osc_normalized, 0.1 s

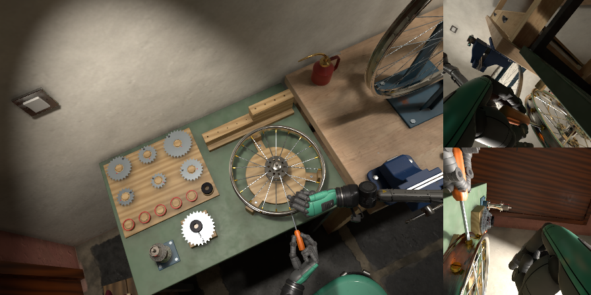R 554 -24 148, 83 37 -42, -25 92 31, 0, tips 21 44 80, 17 48 125, 6 44 75, -10 40 66, -23 39 60. L 446 19 56, 92 -35 20, 32 94 14, 11, tips 14 -32 124, 23 -59 125, 6 -57 125, -10 -43 56, -22 -42 50. Base. Camera 387 207 1181, 39 -13 -91, -54 -83 -11

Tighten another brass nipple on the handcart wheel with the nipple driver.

[0.000, 0.000, 0.000, 0.000, 0.000, 0.000, 1.00, 0.000, 0.000, 0.000, 0.000, 0.000, 0.000, 0.000, 0.000, 0.000, 0.000, 0.000, 0.000, 0.000, 0.000, 0.000, -0.003, -0.003, 0.002, 0.271, -0.091, 0.054, 1.00, 0.000, 0.000, 0.000, 0.000, 0.000, 0.000, 0.000, 0.000, 0.000, 0.000, 0.000, 0.000, 0.000, 0.000, 0.000, 0.000, 0.000, 0.000]
